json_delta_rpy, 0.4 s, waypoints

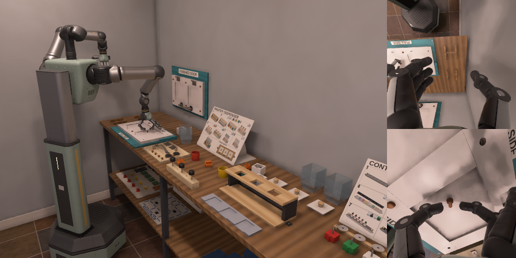R 455 -287 865, 3 -5 -100, 50 -86 6, 28, tips 0 -24 129, 23 103 129, 0 22 130, -23 100 131. L 577 191 1272, -1 0 -100, 63 77 -1, 76, tips 0 48 145, 23 -46 147, 0 -46 146, -23 -46 147. Base. Camera -1406 -1533 1619, 86 39 -32, 42 -91 0

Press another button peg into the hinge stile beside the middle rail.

{"right": {"position": {"x": -1.3, "y": -0.4, "z": -14.5}, "rotation": {"roll": 0.0, "pitch": 0.0, "yaw": -0.1}, "grip": 0.23, "thumb": {"thumb_x": 0.0, "thumb_y": 0.3, "thumb_z": 0.0}, "index": {"index_x": 0.0, "index_y": 0.3, "index_z": -0.1}, "middle": {"middle_x": 0.0, "middle_y": 0.0, "middle_z": 0.3}, "ring": {"ring_x": 0.0, "ring_y": 2.8, "ring_z": -2.7}}, "left": {"position": {"x": -0.3, "y": -0.4, "z": 0.3}, "rotation": {"roll": -0.1, "pitch": -0.2, "yaw": 0.1}, "grip": 0.61, "thumb": {"thumb_x": 0.0, "thumb_y": 0.1, "thumb_z": -0.1}, "index": {"index_x": 0.0, "index_y": -0.3, "index_z": 0.0}, "middle": {"middle_x": 0.0, "middle_y": -0.3, "middle_z": 0.0}, "ring": {"ring_x": 0.0, "ring_y": -0.3, "ring_z": 0.0}}, "base": {"forward": 0.7, "left": 0.1, "turn_left": 0.0}}
